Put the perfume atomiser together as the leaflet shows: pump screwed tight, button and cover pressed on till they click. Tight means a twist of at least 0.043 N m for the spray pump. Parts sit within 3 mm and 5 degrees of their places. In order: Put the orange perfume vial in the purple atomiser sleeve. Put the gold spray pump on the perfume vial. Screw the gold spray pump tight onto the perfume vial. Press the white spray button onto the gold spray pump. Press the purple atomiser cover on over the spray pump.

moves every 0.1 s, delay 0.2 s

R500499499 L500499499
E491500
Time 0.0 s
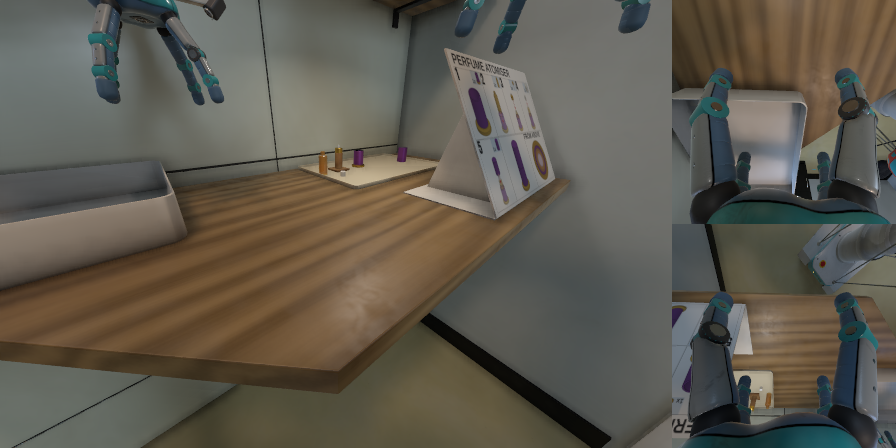C526 R549481318500600500400500510126t500427623i572500623m500572623r428500623e606442276 L444494336501600501599500490126t500573623i573500623m500427623r427500623e388453291 E505526

E469498
E437497
L500498499 E404495
R500498499 E377494
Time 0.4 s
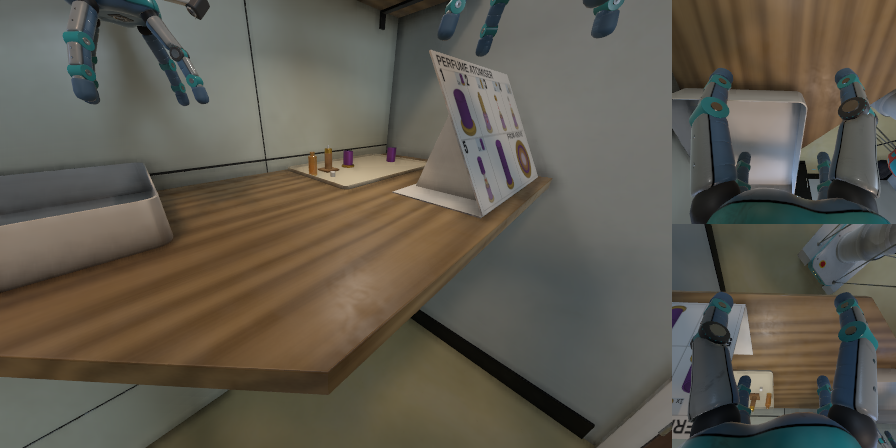C526 R534481324500600500400500494126t500427623i572500623m500572623r428500623e597443292 L428495326500600501600500506126t500573623i573500623m500427623r427500623e379453273 E496526

E360493
E355492
E363493
E383494
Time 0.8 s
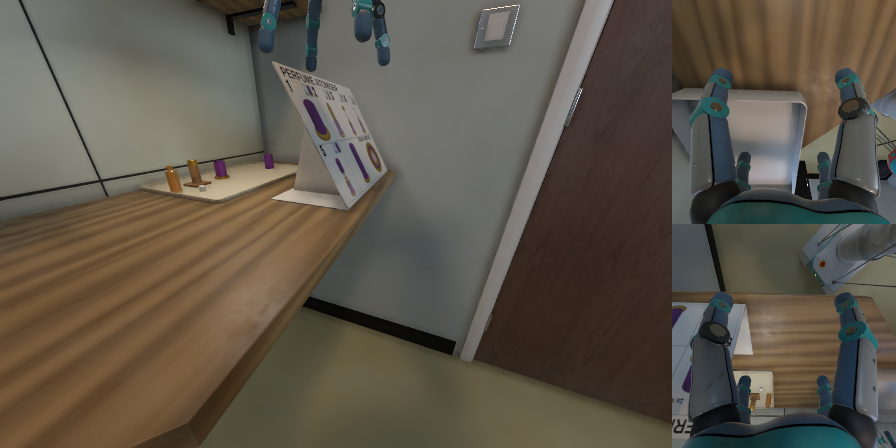C524 R482481329500600500416500446126t500427623i572500623m500572623r428500623e553443332 L389495279500600501584500554126t500573623i573500623m500427623r427500623e373454208 E467524

E414496
E450497
hold
hold
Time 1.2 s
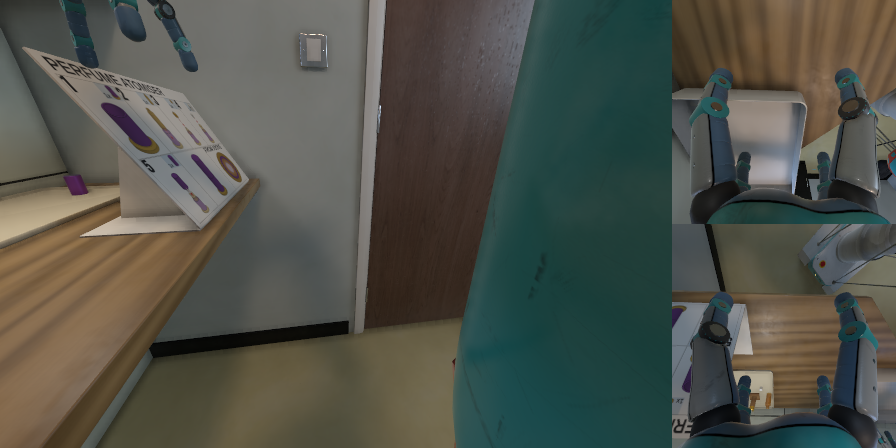C523 R442482313500600500446500416126t500427623i572500623m500572623r428500623e505444345 L378496228500600501554500584126t500573623i573500623m500427623r427500623e392454157 E442523

hold
hold
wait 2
R506506496500495500500t500505500i495500500m500495500r505500500 L511504502
R512514492500489500500t500512500i488500500m500488500r512500500 L521509505
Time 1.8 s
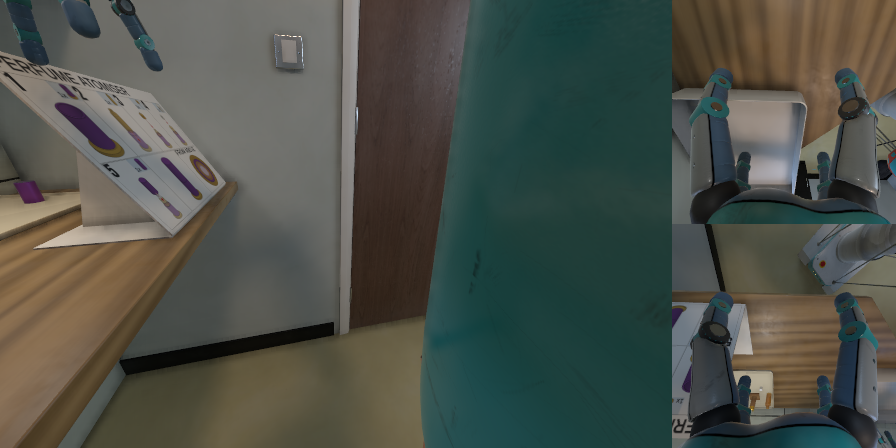C523 R440482311500600500449500414126t500427623i572500623m500572623r428500623e502444345 L378496225500600501552500585126t500573623i573500623m500427623r427500623e394454154 E440523

R517520490500485500500i489500500m500489500 L529513508
R519523489500482500500t500509499i490500499m500490499r510500499 L534515510
R521527488500479500500t500506499i490500499m500490499r510500499 L539518511
R523530486500478500500t500506500i489500500m500489500r511500500 L542520511
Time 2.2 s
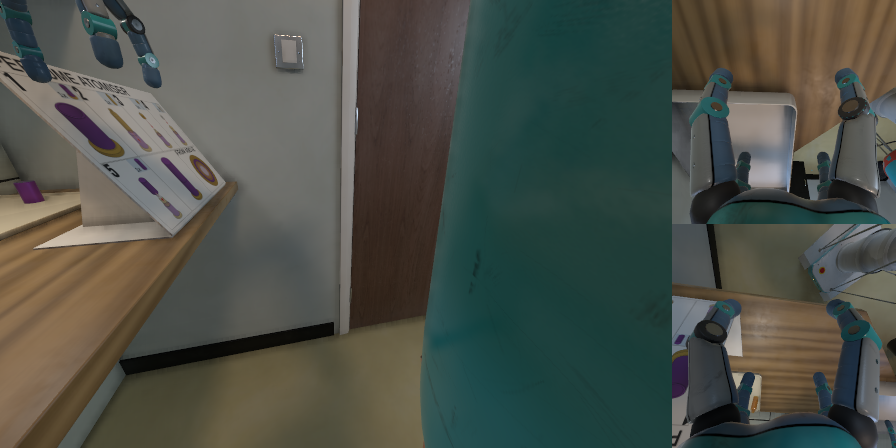C523 R445489308500600500464500407109t500439623i561500624m500561624r439500624e505448348 L387501227499600501552500585126t500573623i573500623m500427623r427500623e394456155 E440523

R524531485500477500500t500505500i488500500m500488500r512500500 L544521512
R524531485499476500500t500506500i488500500m500488500r513500500 L544521513
R524531485499477500500t500507500i488500500m500488500r512500500 L543521512
R523530486500478500500t500508500i488500500m500488500r512500500 L542520511
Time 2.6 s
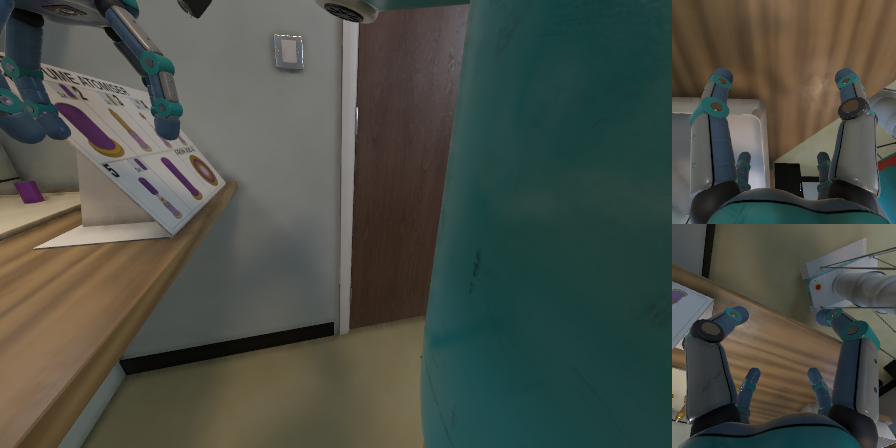C523 R454503302500600500497500400089t500446623i548500623m500548623r452500623e507455352 L405510232499600501552500585126t500573623i573500623m500427623r427500623e393459162 E440523

R522528486500479500500t500509500i488500500m500488500r512500500 L539519511
R520525487500481500500t500509500i488500500m500488500r512500500 L536517510500500500500
R517521490500484500500t500512500i490500500m500490500r507500500 L531514509e501505523
R513516492500487500500t500512500i495500500m500495500r505500500 L525511506
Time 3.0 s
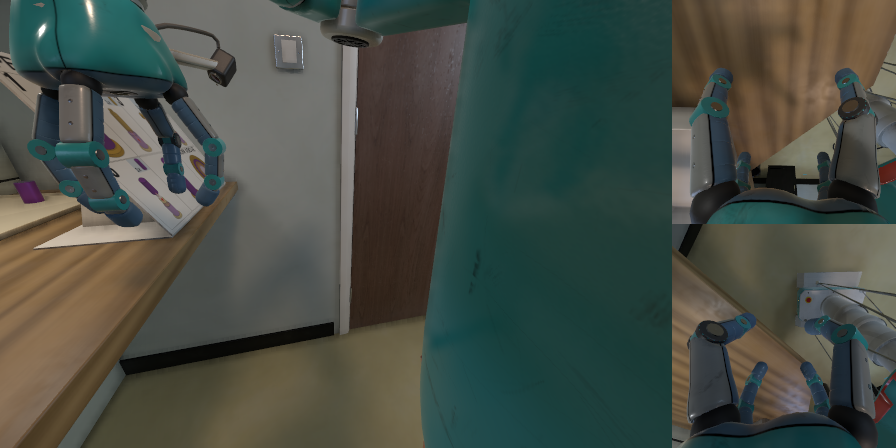C523 R464516296500600500530500405065t500456623i534500623m500534623r466500623e508461354 L423519237500600501552500586126t500573623i573500623m500427623r427500623e392463173 E440523

R508509495500493500500t500512500i496500500m500496500r504500500 L514505503
Rt500502500i495500499m500495499r505500499
Rt500509497i483500494m500483494r518500494 L500499500
R501498500500500500500t500502499i498500499m500498499r502500499
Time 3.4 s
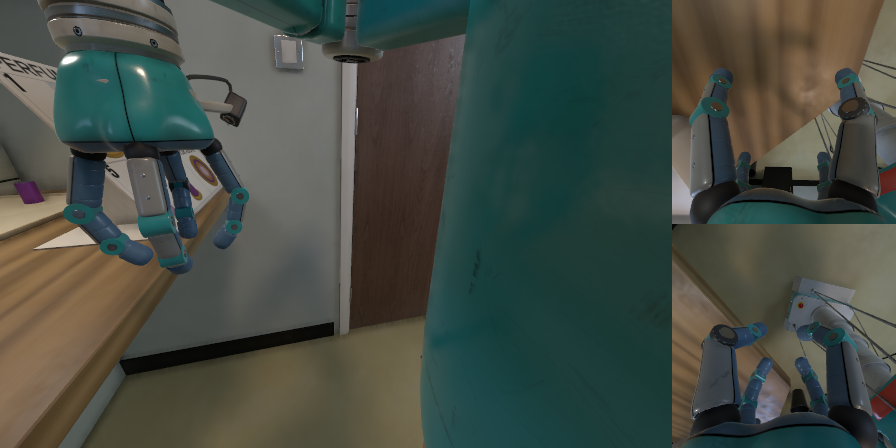C523 R468523293500600500544500410043t500470623i527500623m500527623r473500623e507465354 L431524240500600501552500586126t500573623i573500623m500427623r427500623e393464178 E440523

Rt500510497i490500496m500490496r510500496
Rt500499502i508500503m500508503r492500503
R500498499t500501500i500500501m500500501r500500501 L501498499
R501497499t500497502i508500503m500508503r492500503
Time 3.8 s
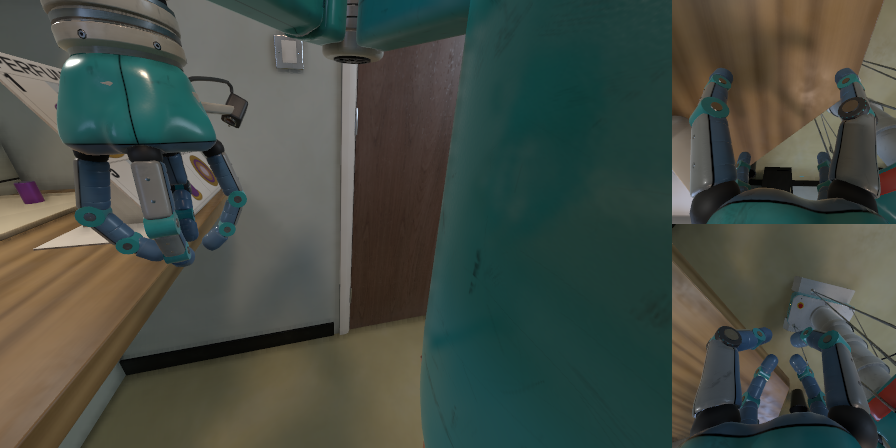C523 R468522293500600500544500410027t500476621i517500620m500517620r482500620e508464354 L431524240500600501552500585126t500573623i573500623m500427623r427500623e393465178 E440523

Rt500499501
Ri505500501m500505501
hold
hold
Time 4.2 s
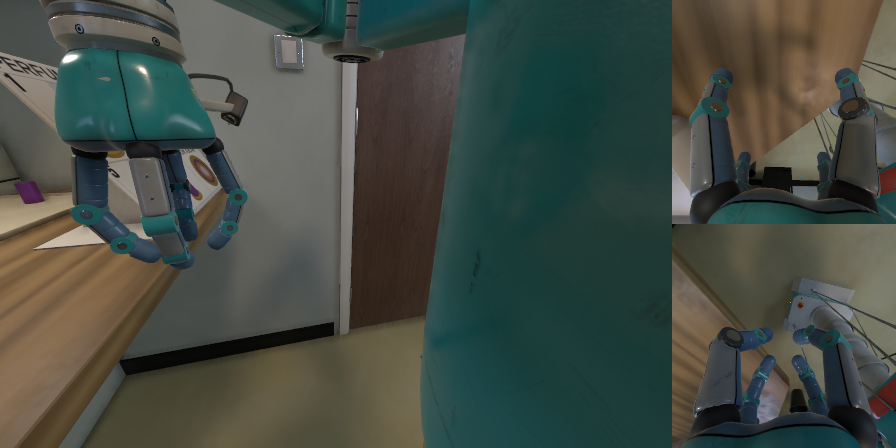C523 R468522293500600500544500410037t500474623i525500623m500525623r475500623e508464354 L431523240500600501552500586126t500573623i573500623m500427623r427500623e393464178 E440523

R500497500 L501496500
R501491500e500500500 L501490500e500499500
R501482500e501497501 L501482500e500495500
R501476499e501491500 L501476499e500489499
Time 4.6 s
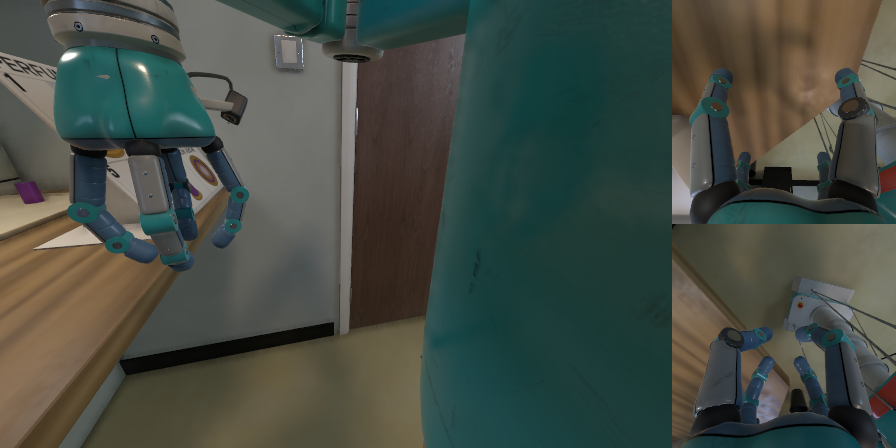C523 R468522293500600500544500410038t500474623i526500623m500526623r474500623e508465354 L431523240500600501552500586126t500573623i573500623m500427623r427500623e393465178 E440523

R501473499e500488499 L501473499e501487499
R501478499e500489499 L500478499e500488500
R500483500e500490500 L501483500e500489501
R500485500e500491500 L501485500e501491500
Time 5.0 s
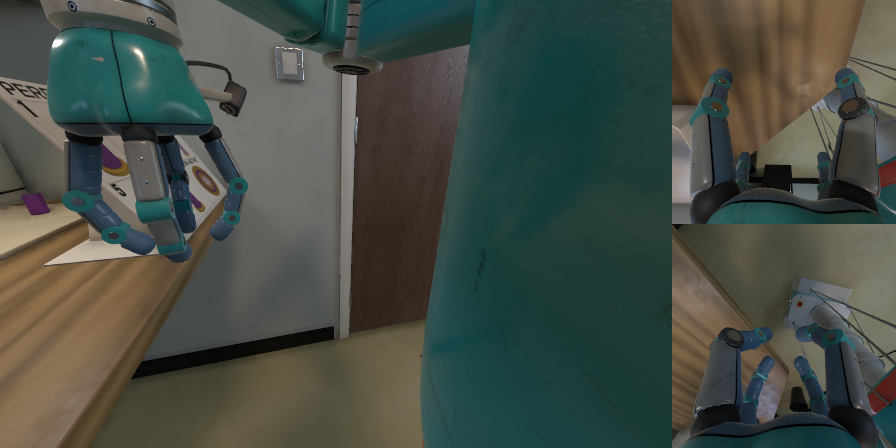C523 R468520293500600500544500410038t500474623i526500623m500526623r474500623e508468354 L431521240500600501552499586126t500573623i573500623m500427623r427500623e393468177 E440523

R501484499e500491499 L501484499e501490500
R501481499e500489499 L501481499e501488500
R501481499e501489499 L501481500e501487500
R501488500e500495499 L501488500e501494500
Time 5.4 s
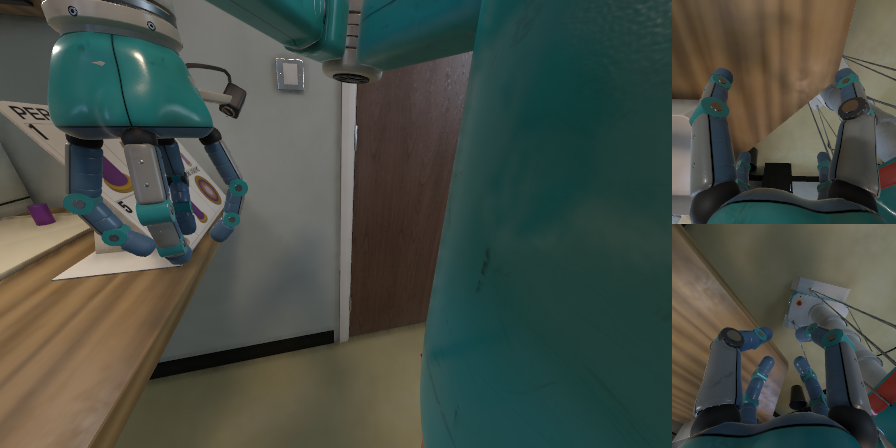C523 R468521293500600500544500410038t500474623i526500623m500526623r474500623e508473354 L431522240500600501552499586126t500573623i573500623m500427623r427500623e393472177 E440523

Re500502500 Le501500501
hold
hold
R500497500500500500500
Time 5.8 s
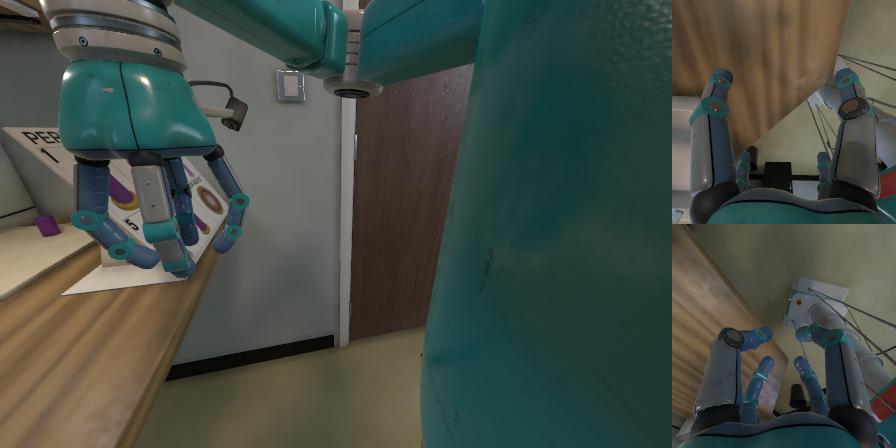C523 R468523293500600500544500410038t500474623i526500623m500526623r474500623e508476354 L431524240500600501552500586126t500573623i573500623m500427623r427500623e394474177 E440523

R501498499
B500500498
B500500493
B500500483
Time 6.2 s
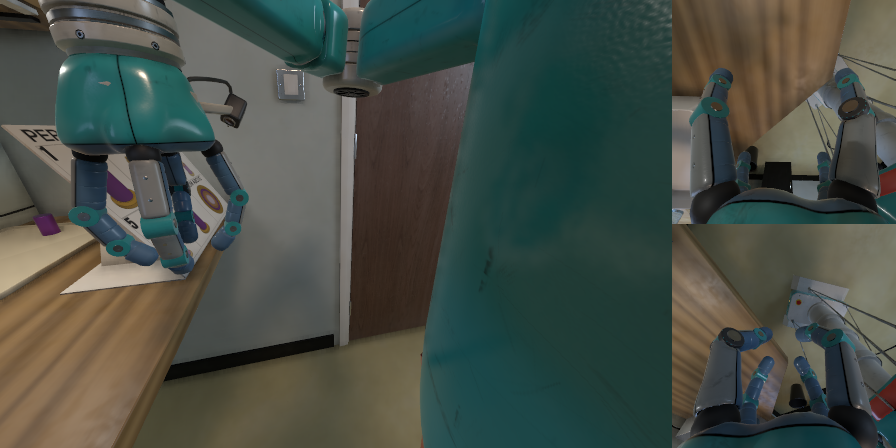C523 R468522293500600500544500410038t500474623i526500623m500526623r474500623e508476354 L431524240500600501552499586126t500573623i573500623m500427623r427500623e394474177 E440523

B500500472
R502499500 B500499464
B500498457
B500496449
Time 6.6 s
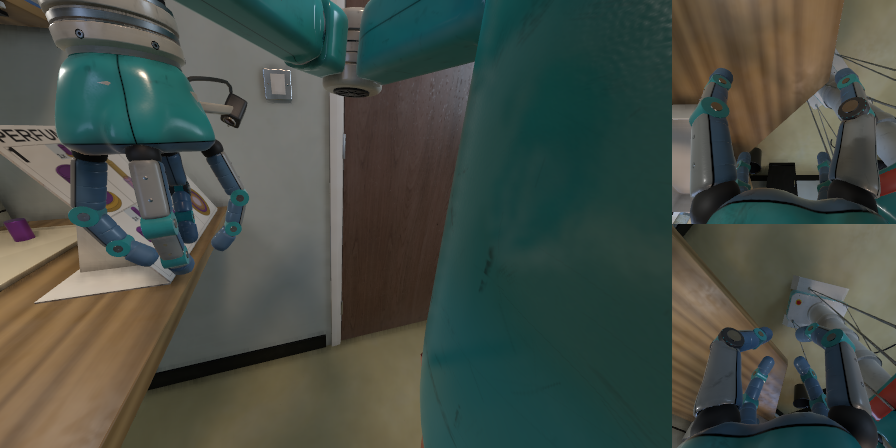C523 R468522293500600500544500410038t500474623i526500623m500526623r474500623e508476354 L431524240500600501552499586126t500573623i573500623m500427623r427500623e393474178 E440523

L500499501 B500495442
R501498500 B500493436
B500491432
R501499501 B500489429
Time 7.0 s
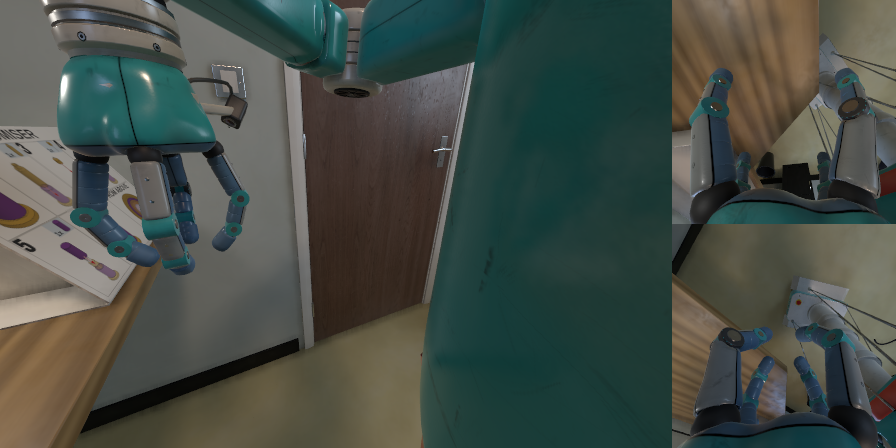C523 R468522294500600500544500410038t500474623i526500623m500526623r474500623e508476354 L431524240500600501552499586126t500573623i573500623m500427623r427500623e393474178 E440523

B500486427
B499484425
B499481427
L500499500 B498478425
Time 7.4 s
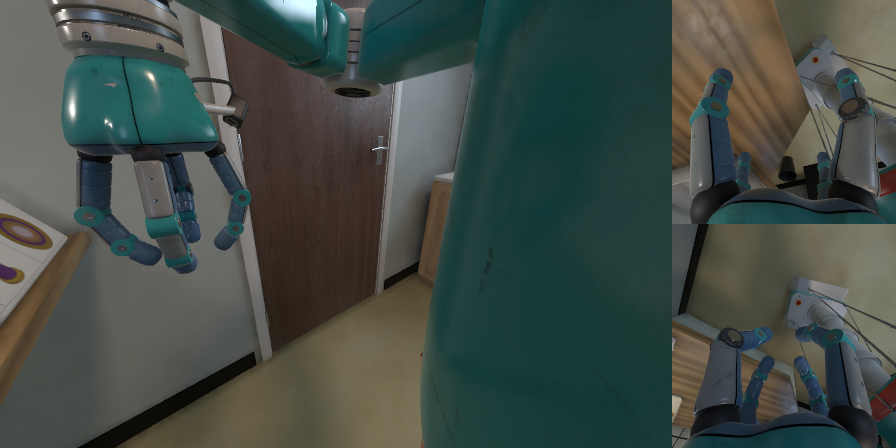C523 R468523294500600500544500410038t500474623i526500623m500526623r474500623e505476354 L431524240500600501552500586126t500573623i573500623m500427623r427500623e395474174 E440523

B498475426
B498472428
B498469432
L501499500 B498467440
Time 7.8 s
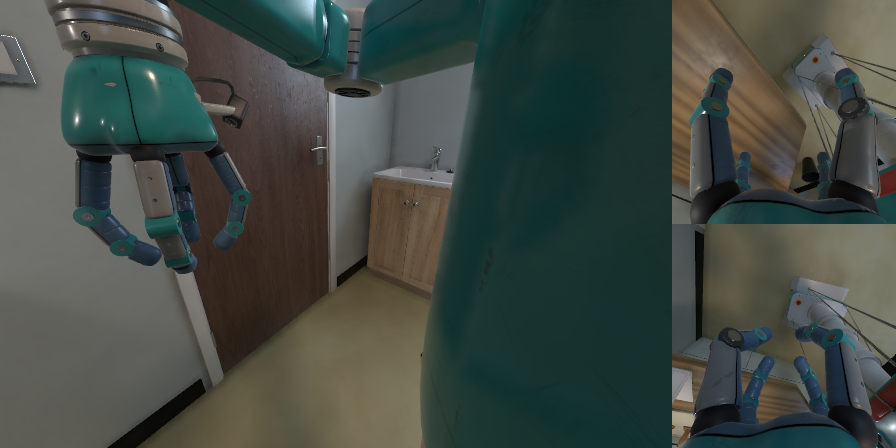C523 R468523294500600500544500410038t500474623i526500623m500526623r474500623e504476354 L431524240500600501552499586126t500573623i573500623m500427623r427500623e395474174 E440523

B497464449
B497461454
B497460451
B498458457
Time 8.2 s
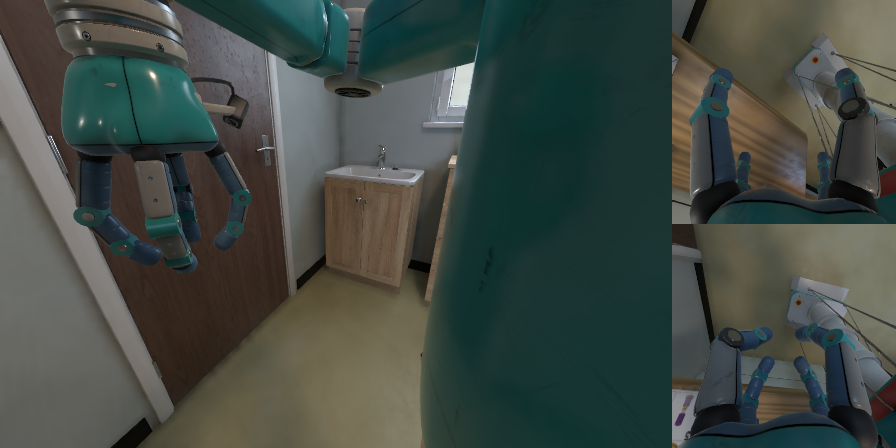C523 R468523294500600500544500410038t500474623i526500623m500526623r474500623e508476354 L431524240500600501552499586126t500573623i573500623m500427623r427500623e394474178 E440523

B499456461
B500455464
B502454474
B503453482
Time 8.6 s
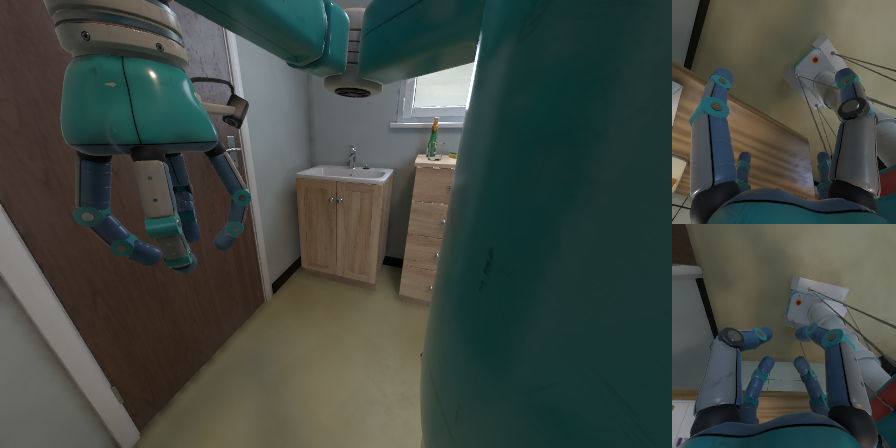C523 R468523294500600500544500410038t500474623i526500623m500526623r474500623e508476354 L431524240500600501552499586126t500573623i573500623m500427623r427500623e394474178 E440523

B509452492
B521451499
L499499501 B537452514
R495500502 B548453522
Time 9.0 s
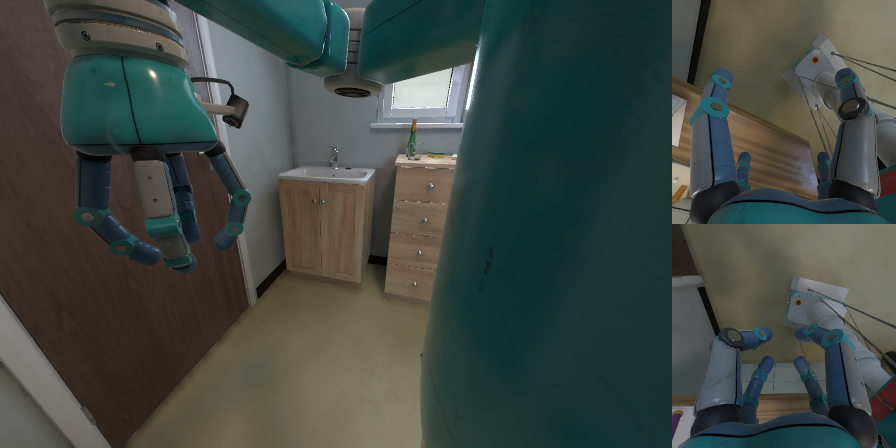C523 R468522294500600500544500410038t500474623i526500623m500526623r474500623e507476355 L431523240499600501552499586126t500573623i573500623m500427623r427500623e392474179 E440523

B556455522
R500499499 B562456522
B565457523
B562458523
